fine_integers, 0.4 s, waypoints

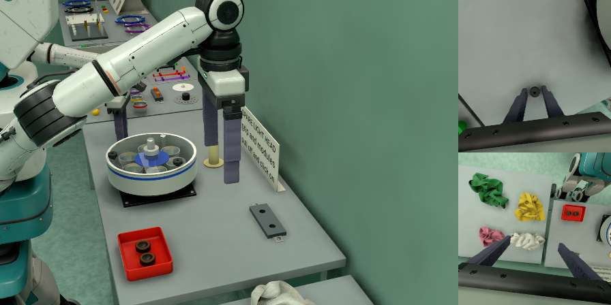R 462 -423 404, 0 0 -100, 0 100 0, 128. L 354 488 15, 0 0 -100, -33 -94 0, 39. Camera 246 -1251 866, 24 85 -47, 96 -27 0
46196,-42305,40350,14,31404,12,12800,35364,48770,1505,-30927,5314,-3,3892

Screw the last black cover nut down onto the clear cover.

46200,-42307,40351,12,31405,13,12800,35380,48721,1750,-30926,5323,-25,1768
